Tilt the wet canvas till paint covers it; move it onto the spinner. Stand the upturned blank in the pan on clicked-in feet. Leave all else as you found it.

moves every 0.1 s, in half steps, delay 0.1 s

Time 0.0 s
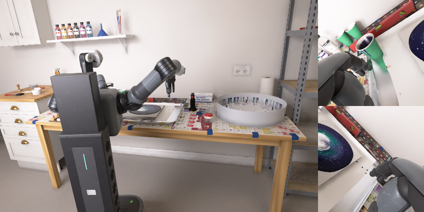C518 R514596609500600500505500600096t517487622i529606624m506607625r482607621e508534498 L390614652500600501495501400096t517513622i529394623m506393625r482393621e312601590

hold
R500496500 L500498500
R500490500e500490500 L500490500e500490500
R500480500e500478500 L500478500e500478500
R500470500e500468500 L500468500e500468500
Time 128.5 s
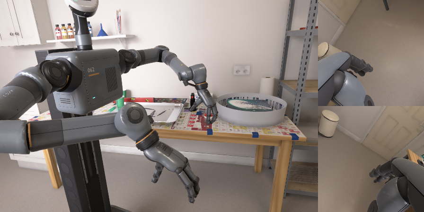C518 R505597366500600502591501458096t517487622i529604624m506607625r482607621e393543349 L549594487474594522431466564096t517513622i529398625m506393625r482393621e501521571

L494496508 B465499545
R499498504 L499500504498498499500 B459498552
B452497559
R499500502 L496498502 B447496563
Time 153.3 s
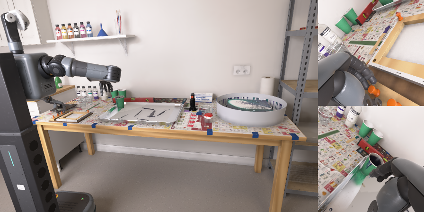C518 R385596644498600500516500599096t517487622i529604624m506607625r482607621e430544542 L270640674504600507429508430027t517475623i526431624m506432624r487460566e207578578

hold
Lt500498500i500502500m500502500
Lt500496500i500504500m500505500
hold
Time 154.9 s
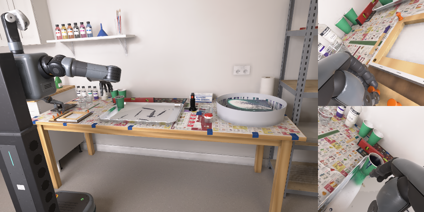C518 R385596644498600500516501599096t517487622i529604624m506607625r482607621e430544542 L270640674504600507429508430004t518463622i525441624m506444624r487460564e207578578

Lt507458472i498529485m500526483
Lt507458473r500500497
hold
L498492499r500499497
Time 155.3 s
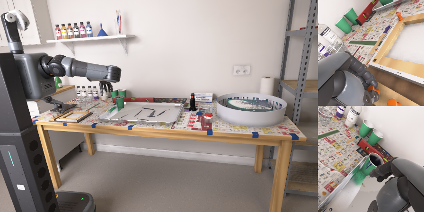C518 R385596644498600500516501599096t517487622i529604624m506607625r482607621e430544542 L270640674504600507429508430003t518462621i525440625m506444625r487460561e207578578

L501484498
L505468494
L512458489r500499499
L530460473t507459473i497530484m500522485r500499499
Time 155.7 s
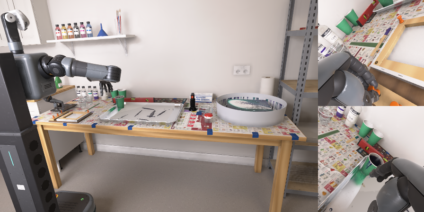C518 R385596644498600500516501599096t517487622i529604624m506607625r482607621e430544542 L270637673504600507429508430001t517461621i525440625m506447623r487459558e205577578

L550468458i497532483m500513491r500499499
L566482445m500509495r500499499
L576494436
L581498430
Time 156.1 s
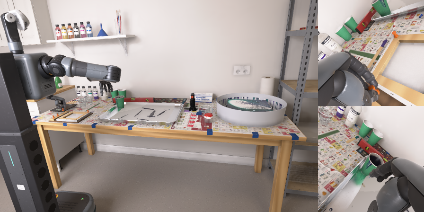C518 R385596644498600500516501599096t517487622i529604624m506607625r482607621e430544542 L280630665504600507429508430000t517460621i525439625m506455619r486458557e206579575

L581498430
L581498430i497533482m500509495
L581500430
L582500433
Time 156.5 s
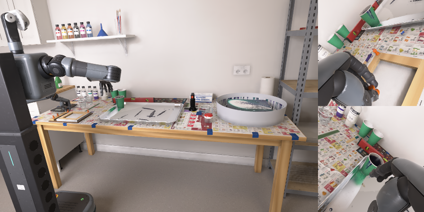C518 R385596644498600500516501599096t517487622i529604624m506607625r482607621e430544542 L298630649504600507429508430000t517460621i525439625m506455620r486457556e214587569

L579500433
L567504441i497534481m500507495
L553510455
L532516474
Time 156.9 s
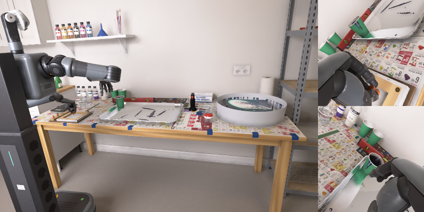C518 R385596644498600500516501599096t517487622i529604624m506607625r482607621e430544542 L315630635504600507429508430000t517460621i525439625m506455620r486457556e224593564

L512514489
L503510497m500506497
hold
hold
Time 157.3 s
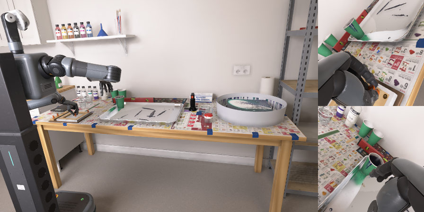C518 R385596644498600500516500599096t517487622i529604624m506607625r482607621e430544542 L320633632504600507429508430000t517460621i525439625m506455619r486457556e227594562

hold
L501504493
L500510487
L500512490i497535480m500505498
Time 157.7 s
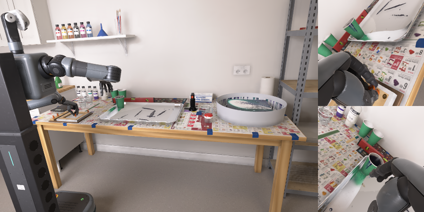C518 R385596644498600500516501599096t517487622i529604624m506607625r482607621e430544542 L320634631504600507429508430000t517460621i525439625m506455620r486457556e227594561

L500512497
L502510501
L500508503
L500506503
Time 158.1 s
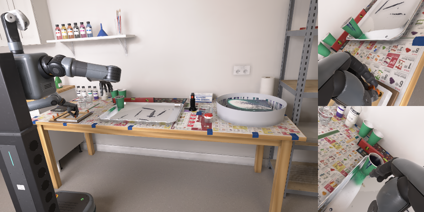C518 R385596644498600500516500599096t517487622i529604624m506607625r482607621e430544542 L320636630504600507429508430000t517460621i525439625m506455620r486457556e227595560

L500506503m500504499
L502506501
L500506500
hold
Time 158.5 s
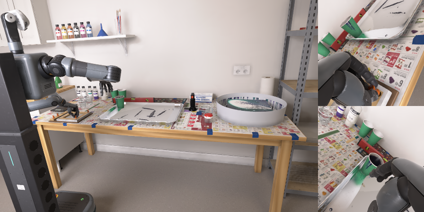C518 R385596644498600500516500599096t517487622i529604624m506607625r482607621e430544542 L320638631504600507429508430000t517460621i525439625m506455620r486457556e227595560

L498502499i497536479m500503499
hold
hold
L500510500
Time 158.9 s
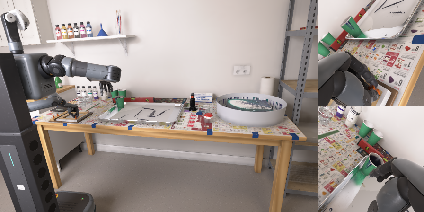C518 R385596644498600500516500599096t517487622i529604624m506607625r482607621e430544542 L320638631504600507429508430000t517460621i525439625m506455620r486457556e227595560

L500520500
L498528499m500502500
L498536499
Lt507460473i498530486m500513490
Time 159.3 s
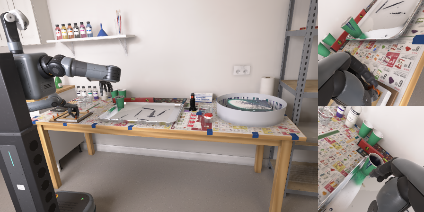C518 R385596643498600500516500599096t517487622i529604624m506607625r482607621e430544542 L320638631505600508429509430000t517459621i525439625m506455620r486457556e227595560

hold
L499506502
L499492502
L499492502
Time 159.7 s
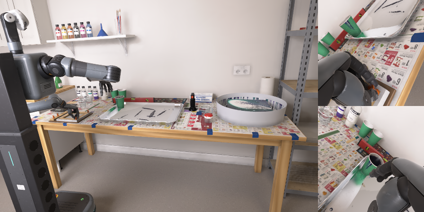C518 R385596644498600500516500599096t517487622i529604624m506607625r482607621e430544542 L320640630505600507429509430000t517459621i525438625m506455619r486457556e227595560

hold
hold
hold
L500498500
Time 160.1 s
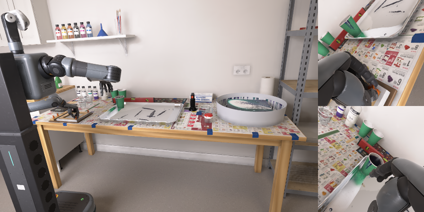C518 R385596644498600500516501599096t517487622i529604624m506607625r482607621e430544542 L320639631504600507429508430000t517459621i525438626m506455619r486457556e227595560

Lt508458472i497534484m500515491
L500498500
L500498500
hold
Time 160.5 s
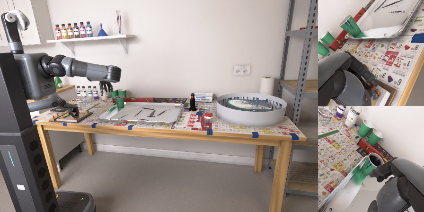C518 R385596644498600500516500599096t517487622i529604624m506607625r482607621e430544542 L320639631504600507429508430000t517458621i525438626m506456620r486457556e227595560

hold
L500508500
L500518500i497535482m500514489
L500524500t508457471i497537482m500516489
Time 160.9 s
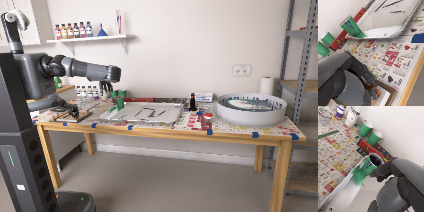C518 R385596644498600500516500599096t517487622i529604624m506607625r482607621e430544542 L320639631504600507429508430000t517458621i525438626m506456620r486457556e227595560

L498528499
L498530499t508456470i497535483
L498528499
L498510499
